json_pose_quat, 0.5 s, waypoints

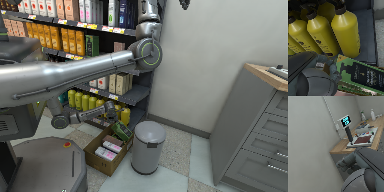R 711 9 1188, 46 72 -52, 86 -50 8, 114, tips 18 -13 147, 25 124 148, 5 125 149, -15 125 145, -33 123 122. L 548 273 269, 14 -24 -96, -17 -96 22, 0, tips 39 -93 113, 33 -133 143, 6 -48 76, -12 -45 70, -26 -45 65. Camera 302 -643 1045, 42 80 -44, 91 -40 13
{"right": {"position": [0.711, 0.009, 1.188], "rotation": [0.215, -0.746, -0.452, -0.440], "gripper": 0.114, "thumb": [0.018, -0.013, 0.147], "index": [0.025, 0.124, 0.148], "middle": [0.005, 0.125, 0.149], "ring": [-0.015, 0.125, 0.145], "little": [-0.033, 0.123, 0.122]}, "left": {"position": [0.548, 0.273, 0.269], "rotation": [0.115, 0.987, -0.077, 0.078], "gripper": 0.000, "thumb": [0.039, -0.093, 0.113], "index": [0.033, -0.133, 0.143], "middle": [0.006, -0.048, 0.076], "ring": [-0.012, -0.045, 0.070], "little": [-0.026, -0.045, 0.065]}}

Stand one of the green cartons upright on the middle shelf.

{"right": {"position": [0.712, 0.008, 1.187]}, "left": {"position": [0.580, 0.228, 0.296], "rotation": [0.176, 0.948, -0.203, 0.172], "thumb": [0.040, -0.092, 0.113], "index": [0.042, -0.115, 0.148]}}
